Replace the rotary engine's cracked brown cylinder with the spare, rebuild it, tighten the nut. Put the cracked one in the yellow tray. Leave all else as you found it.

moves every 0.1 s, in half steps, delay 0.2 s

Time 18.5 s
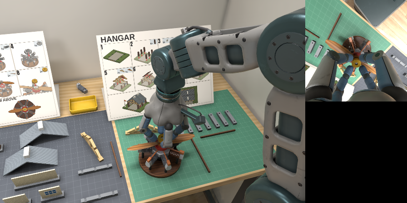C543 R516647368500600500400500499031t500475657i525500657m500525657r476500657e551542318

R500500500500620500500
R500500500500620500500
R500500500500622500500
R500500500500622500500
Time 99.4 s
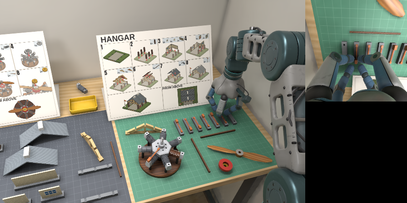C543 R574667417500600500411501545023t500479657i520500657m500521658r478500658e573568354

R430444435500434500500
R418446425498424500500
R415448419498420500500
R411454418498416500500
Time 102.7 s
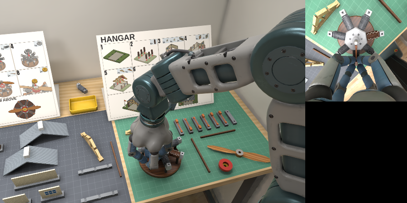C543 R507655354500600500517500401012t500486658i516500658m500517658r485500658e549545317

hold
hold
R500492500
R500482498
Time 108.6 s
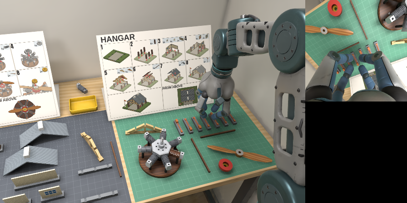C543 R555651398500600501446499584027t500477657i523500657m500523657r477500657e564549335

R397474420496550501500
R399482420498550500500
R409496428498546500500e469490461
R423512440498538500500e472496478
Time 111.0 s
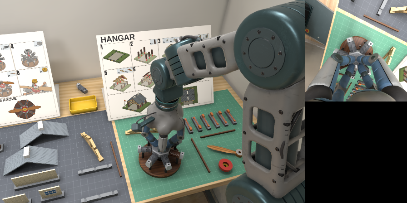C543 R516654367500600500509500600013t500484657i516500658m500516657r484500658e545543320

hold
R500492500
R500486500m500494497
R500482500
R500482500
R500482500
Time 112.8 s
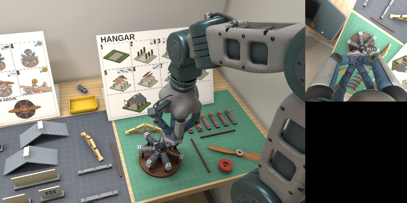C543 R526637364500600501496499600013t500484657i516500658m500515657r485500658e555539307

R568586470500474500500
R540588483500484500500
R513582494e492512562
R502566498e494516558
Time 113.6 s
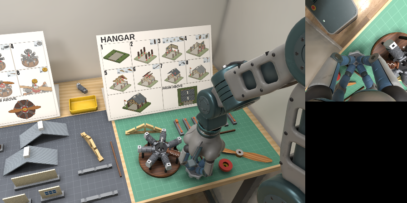C543 R543667356500600500474500596013t500484657i516500658m500515657r485500658e561542318

hold
hold
hold
hold
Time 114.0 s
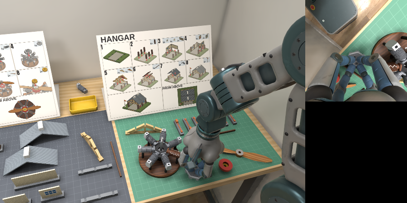C543 R543668356499600501474499597013t500484657i516500658m500515657r485500658e561543320

R500498500t500501499i496500498m500497498r504500498
Rt500501500i501500500m500501500r501500500
R500498500t500498500i502500500m500502500r498500500
R500496500t500496500i504500500m500504500r496500500e510502496
R500488500t500494500i506500500m500506500r493500500
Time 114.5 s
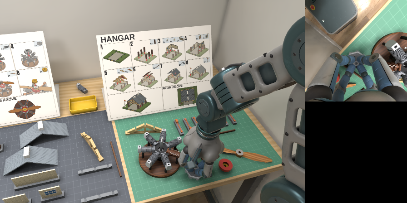C543 R543668356499600501474499597015t500483657i517500658m500517657r484500658e561543320

R500476500t500497500i504500499m500503500r496500499
R496456501500492500500t500493500i508500499m500508500r492500499
R494440503500478500500t500495501i506500500r494500500
R491438506500454500500t500496501
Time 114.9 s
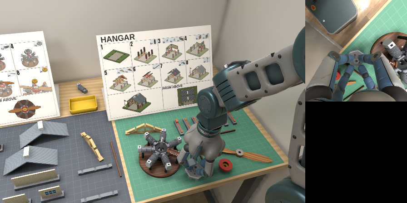C543 R543664356499600501473499596025t500478657i522500657m500521657r478500657e563542317

R483444509498432500500
R477458510498416498500t500499500
R475472510500410498500
R475484510500408500500
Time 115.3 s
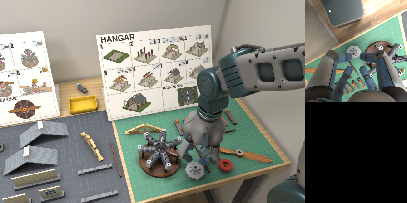C543 R540651358499600500439499579036t500473658i527500658m500528657r473500658e567540310

R477492510500408500500
R477498510500410500500
R477502510500412498500
R479508508500422500500
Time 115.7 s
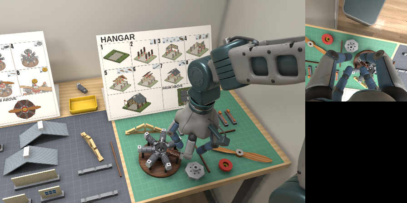C543 R535648360499600500403500523037t500472657i527500658m500528657r473500658e567540310

R483512507500434500500
R489518506502452500500
R492520503502470500500
R496514501500486500500
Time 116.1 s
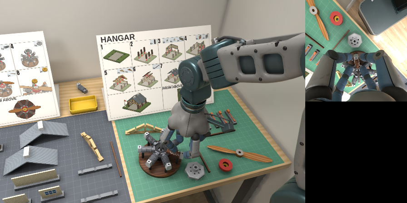C543 R531650362500600499405500470037t500472657i527500658m500528657r473500658e564542314

R500504500
hold
hold
hold
R500510500
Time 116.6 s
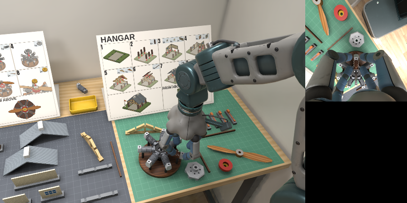C543 R530653362500600500408500461037t500472657i527500658m500528657r473500658e562542316

R502520500
R500524500
R500524500
R500522498
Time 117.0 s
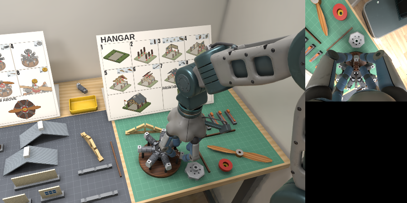C543 R530655362500600500408500461037t500472657i527500658m500528657r473500658e561543317

R502518498t500505500i495500500m500495500r505500500
R500512500
R500506502t500505500i495500500m500499500r502500500
R500504500t500505500i495500500m500501500r500500499
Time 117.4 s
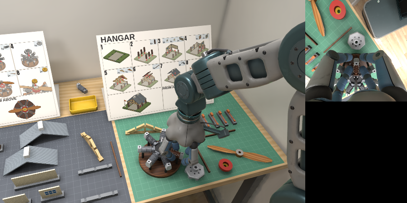C543 R530660362500600500408500461032t500475658i525500658m500526657r474500658e560544319

Rt500505500i495500500
Rt500505500i494500500
Rt500502499i497500499m500496499r504500499
Rt500503497i494500496m500492497r508500497
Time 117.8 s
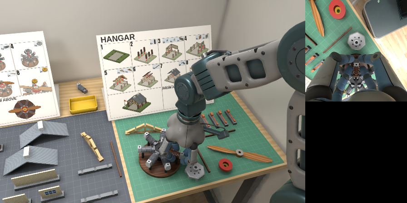C543 R530660362500600500408500461028t500480658i521500658m500527658r474500657e559544320

Ri494500496
Rt500503498
Rr506500498
hold
R500496502
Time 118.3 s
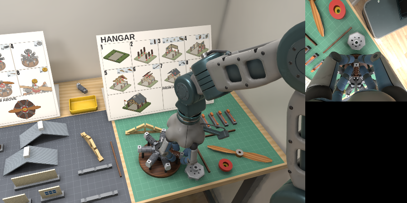C543 R530660362500600500408500461026t500481657i520500657m500526657r475500657e559544320

R500488500
R500480500
R500472500
R500460500
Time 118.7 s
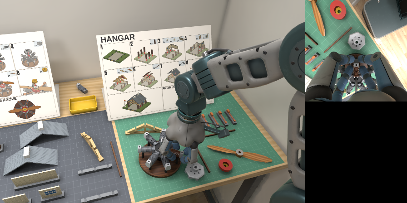C543 R530659362500600500408500461026t500481657i520500657m500526657r475500657e560544319

R500440500
R500430502500518500500
R499436506500550500500
R497452509500578500500
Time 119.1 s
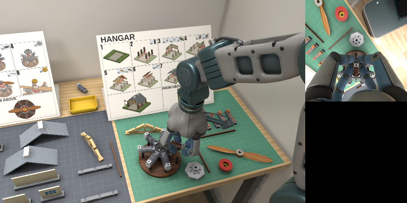C543 R530648362500600500407500462026t500481657i520500657m500526657r475500657e563542314

R496466511500592500500
R496476511500594500500
R498482511498588500500e498502502
R497490509498574500500e499502506
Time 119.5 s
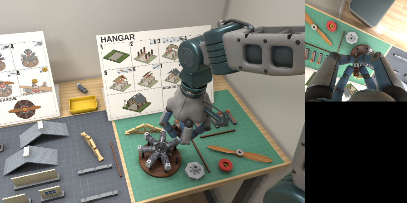C543 R530638364500600501402500518026t500481657i520500657m500526657r475500657e565540310

R499500506500558500500
R499506504500538500500
hold
hold
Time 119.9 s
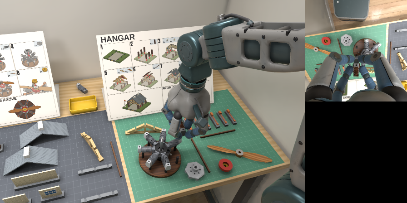C543 R529637365500600500423500564026t500481657i520500657m500526657r475500657e564540310

R500500498500500500500
hold
R500500500
hold
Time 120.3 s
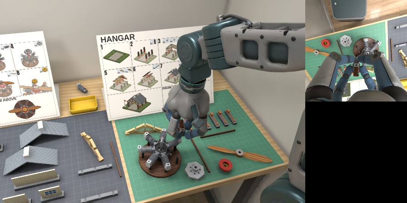C543 R529637365500600500426500567026t500481657i520500657m500525657r475500657e564540311

B500500504
B500500510
B500500519
B500500526
R498500498t500502500m499493498r507500498 B500500533
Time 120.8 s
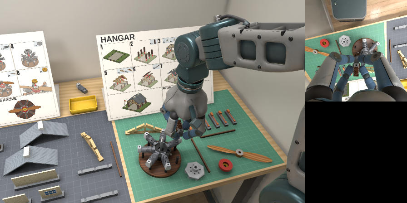C543 R527637365500600500424500565026t500481657i520500657m500525657r475500657e563540311

B501500539
B501500545
Rm499493497r507500497 B500500551
B500500557
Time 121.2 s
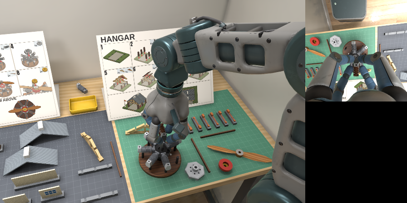C543 R514637361500600500418500557026t500481657i520500657m500525658r475500658e556540311

Rm499493497 B501500562
R498500500m499494497 B501500566
B501500570
Rm499494497 B501500574
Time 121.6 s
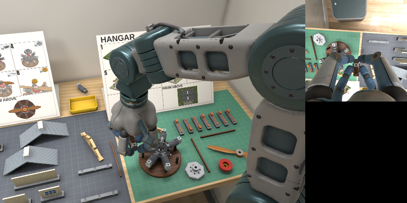C543 R493638351500600500409500541026t500481657i520500657m500525657r475500658e545540310

Rm499494498 B500500577
Ri495500498m499494498 B500500579
Rm499494498 B501500581
Rm499493498 B501500582
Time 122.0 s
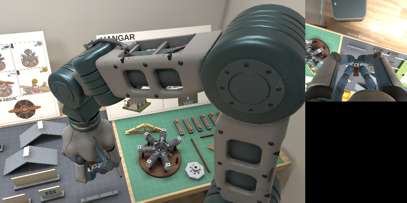C543 R471638333500600500402500519026t500481657i520500657m500525657r475500657e530540305

Rm499493498 B501500582
Rm499493498 B501500581
Rm499494497 B501500581
Rm499494497 B501500579
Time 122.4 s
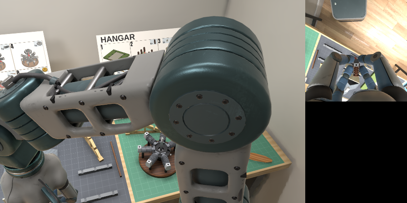C543 R451637308500600500400500493026t500481657i520500657m500525657r475500657e516540296

Rm499494497 B500500576
Rm499494498 B500500573
Rm499494498 B501500570
Rm499494498 B501500565
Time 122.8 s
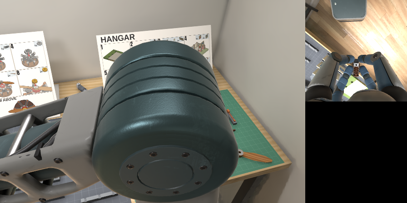C543 R439638280500600500405500470026t500481657i520500657m500525657r475500657e505540284

Rm499493498 B501500560
Rm499493498 B500500555
Rt500503499m499494498 B500500550
Rm499494497 B501500543
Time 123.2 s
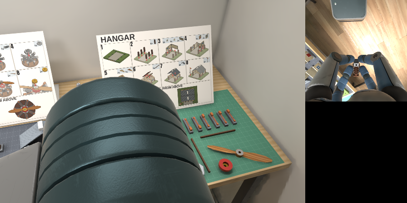C543 R434637256500600500413500451026t500481657i520500657m500525657r475500657e497540272

Rm499494497 B501500537
R498500502m499493497 B500500530
Rm499493498 B500500523
Rm499494498 B500500515
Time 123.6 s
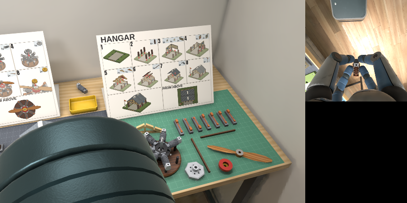C543 R434638240500600500420500440026t500481657i520500657m500525657r475500657e494540264

R500500502m499494498 B500500508
R500500502m498493497 B501500501
Rm498493497 B503500493
Rm498493497 B505500483
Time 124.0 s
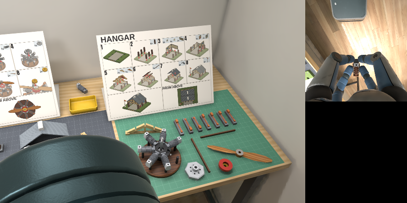C543 R434637235500600500422500437026t500481657i520500657m500525657r475500657e493540260

Rm498494498 B508500473
R500500502m498494498 B511500464
Rm498494498 B514499457
R500500502m498493497 B517499450
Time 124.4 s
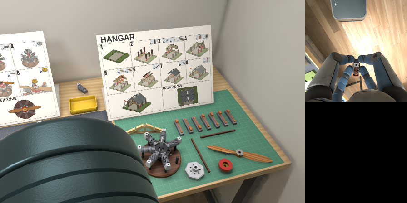C543 R431637243500600500419500442026t500481657i520500657m500525657r475500657e492540263

Rm498493497 B519499444
R500500502m498493497 B521499438
Rm498494498 B523499433
Rm498494498 B524498428
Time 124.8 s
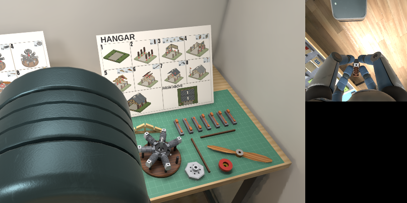C543 R424637265500600500410500456026t500481657i520500657m500525657r475500657e488540275

Rm498494498 B525498424
Ri496500498m498494497 B526498423
Rm498493497 B526498423
Rm498494497 B526498422
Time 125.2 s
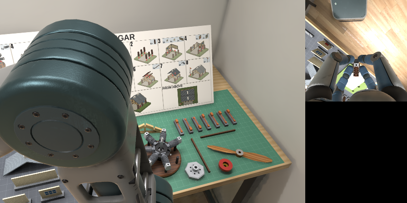C543 R422637297500600500403500477026t500481657i520500657m500525657r475500657e486540291

Rm498494498 B526498422
Rm498494498 B526498424
Rm498494498 B525498427
Rm498493498r507500497 B524498431
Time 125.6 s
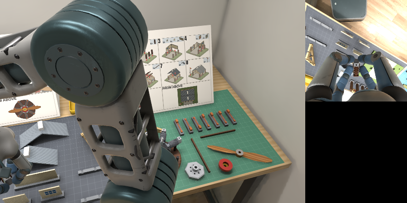C543 R427638331500600500400500502026t500481657i520500657m500525657r475500657e488540310

Rm498493498 B522498435
Rm498494497 B520499441
Rm498494497 B518499448
Rm498494497 B516499453
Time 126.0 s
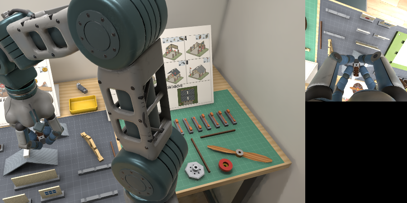C543 R438638359500600500403500523026t500481657i520500657m500525657r476500657e493540326

Rm498494498 B513499460
Rm498494498 B510499469
Rm498494498 B507499478
R498500498m498493498 B504499487
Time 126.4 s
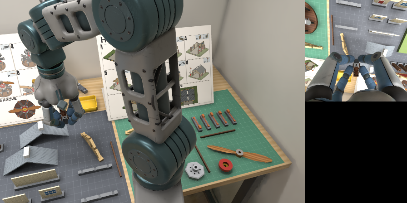C543 R448638376500600500407500536026t500481657i520500657m500526657r476500657e498540336

Rm498493498
Rm498494498
Rm498494497
Rm498494497
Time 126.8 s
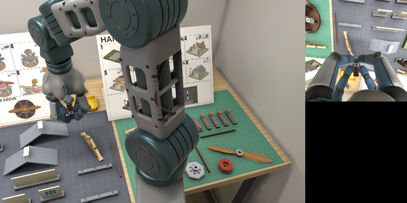C543 R450638379500600500408500539026t500481657i520500657m500525657r476500657e500540339

Rm498494498
Rm498494498
Rm498494498
Rm498494498
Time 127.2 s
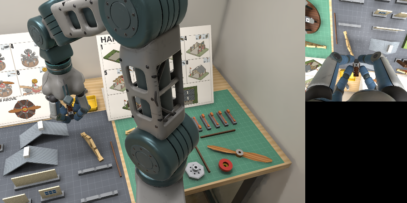C543 R450638379500600500408500539026t500481657i520500657m500526657r476500657e500540338

Rm498494498
Rm498494498
Rm498494497r507501497 B500500500
R499498508500508500500t500503498m498494497r507501497
R497496521500522500500m498494498r507501497
R494500536500540500500m498494498r507501497
R492508548500556500500m498494498r507501497
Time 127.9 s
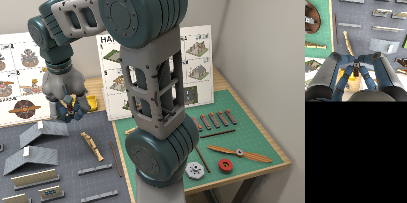C543 R450637380500600500409500541026t500481657i520500657m500526657r476500657e500540339

R492516562500570500500i495501498m498493498r507501497
R490522573500580500500i495501498m499493498r507501497
R489528579502588500500i495501498m499494498r507501497
R489532579502590500500i495501498m499494497r507501497
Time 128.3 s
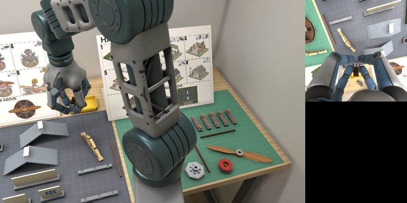C543 R449639389500600499431501573026t500481657i520500657m500526657r476500657e494542344

R489536579502590500500t500502499i495501498m499494497r507501497
R489540579502590502500i495501498m499494497r507501497
R490546573502582502500i495501498m499494498r507501497
R491548564502572500500i496501498m499494498r507501497
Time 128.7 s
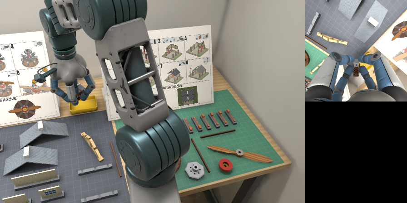C543 R446645406501600499490501600026t500481657i520500657m500526657r476500657e485548356

R494546548502552500500i496501498m499494498r507501497
R495542529502532502500i495501498m499494498r507501497
R498530514502516502500i495501498m499494498r507501497
Ri495501498m499494498r507501497
